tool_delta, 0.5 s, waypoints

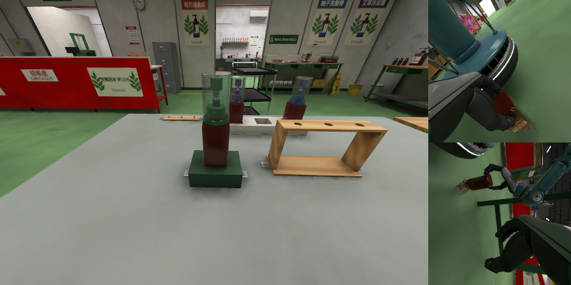R -5 775 179, -25 77 59, -96 -11 -26, 52, tips 15 13 125, 24 80 126, 6 80 126. L -223 860 -21, -10 99 -3, -39 -1 92, 50, tips 15 -12 124, 24 -77 125, 7 -77 125. Base. Head 15 32. Camera 1068, 0 53 85, 100 0 0

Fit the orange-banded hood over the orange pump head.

R500500500500500500501t500500500i500500500m500500500 L509480501506500501485t502465492i498517497m499517494 B500500500 E500501
